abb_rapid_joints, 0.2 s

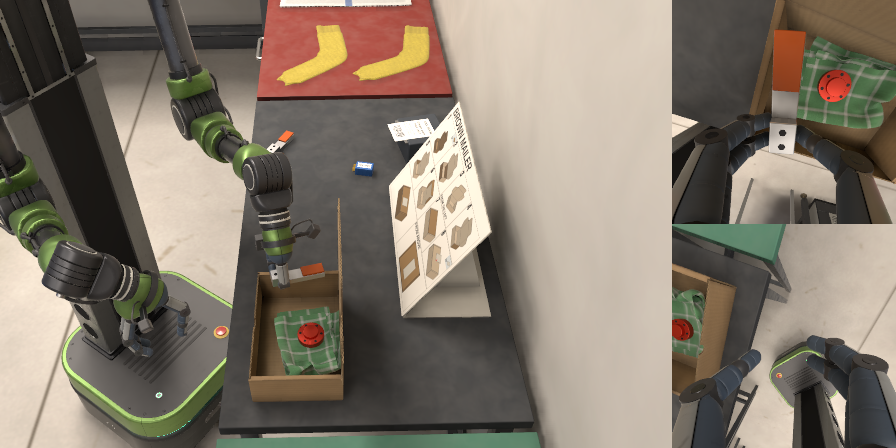R joints 17 -4 117 44 -93 110, 481 -254 152, 17 4 -99, -49 -87 -12, 50, tips 0 -34 146, 12 33 147, -12 32 146. L joints -23 13 94 12 -72 162, 550 1 122, -4 2 -100, 76 -65 -5, 20, tips 0 18 144, 12 -20 146, -12 -19 146. Torso joints 696. Base. Camera 1150 -641 1151, -41 57 -71, 82 57 -1
T_ROB_R: MoveAbsJ [17.4,-3.6,117.3,44.0,-92.7,110.3], vmax, fine, tool0;
T_ROB_R: g_MoveTo 49.8;
T_ROB_R: Set_thumb [0.0,-34.3,145.8];
T_ROB_R: Set_index [11.5,32.8,146.7];
T_ROB_R: Set_middle [-11.5,32.5,146.4];
T_ROB_L: MoveAbsJ [-22.8,13.2,94.5,11.7,-72.1,162.4], vmax, fine, tool0;
T_ROB_L: g_MoveTo 19.9;
T_ROB_L: Set_thumb [0.0,17.6,143.8];
T_ROB_L: Set_index [11.5,-19.7,146.0];
T_ROB_L: Set_middle [-11.5,-19.1,145.9];
Set_torso [696.5];
Set_base [0.0,0.0,0.0];

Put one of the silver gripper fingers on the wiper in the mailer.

T_ROB_R: MoveAbsJ [17.5,-3.6,117.3,44.1,-92.7,110.3], vmax, fine, tool0;
T_ROB_R: g_MoveTo 50.3;
T_ROB_R: Set_thumb [0.0,-34.5,145.8];
T_ROB_R: Set_index [11.5,33.1,146.8];
T_ROB_R: Set_middle [-11.5,32.8,146.5];
T_ROB_L: MoveAbsJ [-26.3,23.7,76.6,11.4,-63.1,162.0], vmax, fine, tool0;
T_ROB_L: g_MoveTo 5.2;
T_ROB_L: Set_thumb [0.0,-3.1,134.8];
T_ROB_L: Set_index [11.5,0.1,138.0];
T_ROB_L: Set_middle [-11.5,-0.4,139.0];
